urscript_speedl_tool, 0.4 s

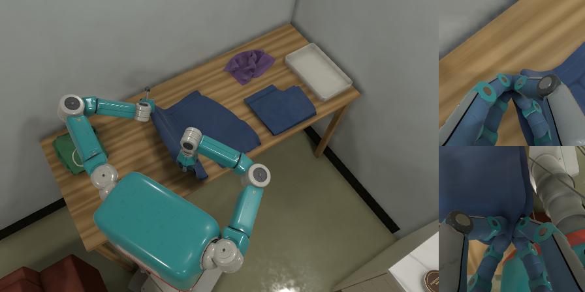R -145 1372 629, -17 98 -10, -24 -14 -96, 7, tips 0 -14 119, 5 0 122, 0 7 124, -9 0 122. L -354 1441 1011, -6 70 71, 82 -38 44, 0, tips 0 6 122, 3 0 125, 0 -6 125, -10 0 119. Base. Camera 2351, 0 88 47, 100 0 0

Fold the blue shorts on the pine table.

speedl(in_tool([-0.010, 0.003, 0.001, -0.01, 0.00, -0.03]), a=5) # right
rq_move(255) # right
set_thumb([0.000, 0.000, 0.000]) # right
set_index([0.000, 0.000, 0.000]) # right
set_middle([0.000, 0.000, 0.000]) # right
set_ring([0.000, 0.000, 0.000]) # right
speedl(in_tool([0.009, -0.021, -0.002, 0.01, 0.01, -0.02]), a=5) # left
rq_move(255) # left
set_thumb([0.000, 0.000, 0.000]) # left
set_index([0.000, 0.000, 0.000]) # left
set_middle([0.000, 0.000, 0.000]) # left
set_ring([0.000, 0.000, 0.000]) # left
set_base([0.000, 0.001, -0.016])
